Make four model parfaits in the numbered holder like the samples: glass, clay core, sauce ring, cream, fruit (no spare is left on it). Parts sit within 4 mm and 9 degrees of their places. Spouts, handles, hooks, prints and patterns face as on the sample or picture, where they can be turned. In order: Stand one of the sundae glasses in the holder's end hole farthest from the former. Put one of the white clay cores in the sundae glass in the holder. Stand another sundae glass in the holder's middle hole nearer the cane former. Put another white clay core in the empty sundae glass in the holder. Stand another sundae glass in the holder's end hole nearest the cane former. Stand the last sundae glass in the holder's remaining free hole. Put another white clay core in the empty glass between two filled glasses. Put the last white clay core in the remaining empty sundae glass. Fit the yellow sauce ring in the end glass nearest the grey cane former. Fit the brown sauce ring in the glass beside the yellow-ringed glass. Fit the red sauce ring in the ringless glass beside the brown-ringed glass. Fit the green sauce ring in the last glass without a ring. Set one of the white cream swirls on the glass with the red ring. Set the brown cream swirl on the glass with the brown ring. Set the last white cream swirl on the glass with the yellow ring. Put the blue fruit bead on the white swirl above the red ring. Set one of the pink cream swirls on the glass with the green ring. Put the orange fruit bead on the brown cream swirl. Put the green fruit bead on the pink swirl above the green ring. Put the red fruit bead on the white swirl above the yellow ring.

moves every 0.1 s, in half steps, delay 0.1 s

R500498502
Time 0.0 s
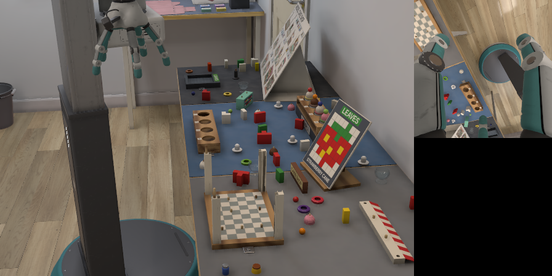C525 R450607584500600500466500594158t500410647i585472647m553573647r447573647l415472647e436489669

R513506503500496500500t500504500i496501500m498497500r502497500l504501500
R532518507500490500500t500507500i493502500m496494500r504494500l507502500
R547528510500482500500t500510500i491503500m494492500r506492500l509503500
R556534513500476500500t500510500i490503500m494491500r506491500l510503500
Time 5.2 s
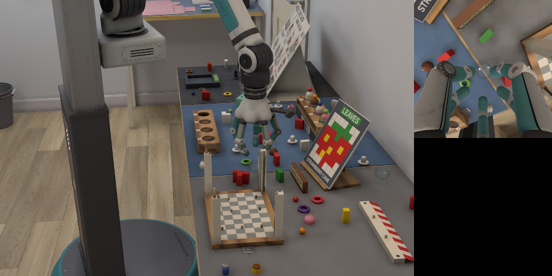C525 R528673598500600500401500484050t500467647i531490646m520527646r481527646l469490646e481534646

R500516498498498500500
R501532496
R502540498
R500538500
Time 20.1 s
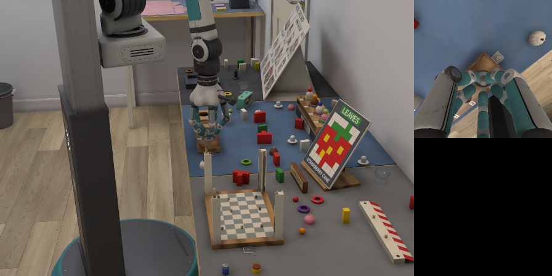C525 R497674642500600500401500510027t500478646i519494646m513518646r488517646l480493646e471516664

R520458574500484500500t500491500i510497500m505507500r494508500l490497500
R525478597502478500500t500491500i510497500m506508500r494508500l490497500
R527494607502476500500
R529502608500474500500
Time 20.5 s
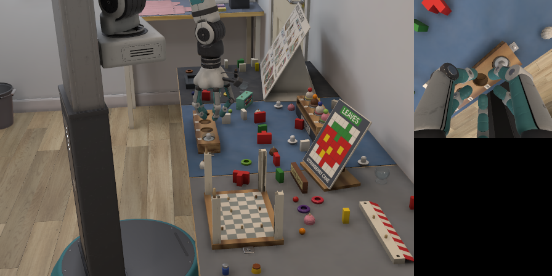C525 R502669660500600500400500496047t500468647i530491647m518525646r481526646l470490646e470511677

R529504608500472500500
R529504608502472500500
R529504606502472500500
R529504606502470500500
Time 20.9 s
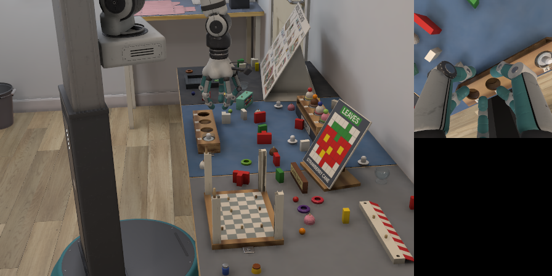C525 R508670681500600499402499478050t500467647i531490647m519527647r481527647l468490646e474512689

R529504608502470500500
R529504608504470499500
R529504608504470499500
R529504606502470500500
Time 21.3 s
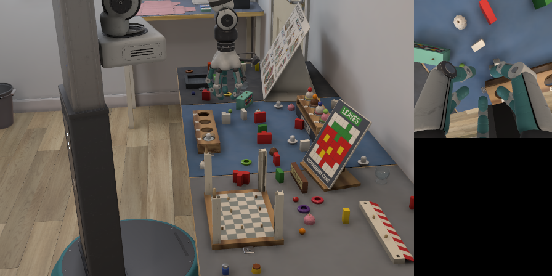C525 R514671704500600499410500457050t500467647i532490647m519527647r481527647l468490646e477513702

R529504606502470500500
R529504606502470500500
R529504606502470500500
R529504606502472500500
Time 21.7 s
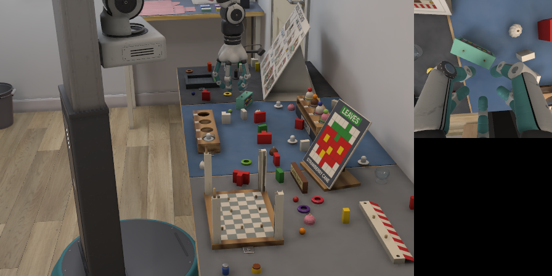C525 R520672727500600499422499438050t500467647i532490647m519527647r481527647l468490646e480517714

R529502606502474500500
R528502602502476502500
R525502597502478502500
R521502579502482500500
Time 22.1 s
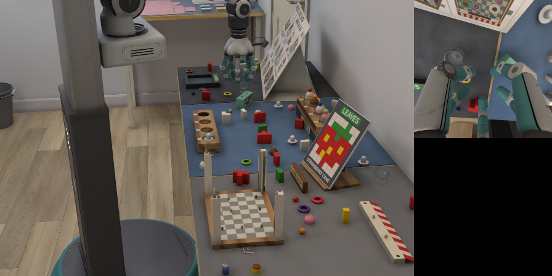C525 R526673750499600499435499424050t500467647i532490647m519527647r481527647l468490646e482523725

R516502556502488500500
R508500527502494500500
hold
hold
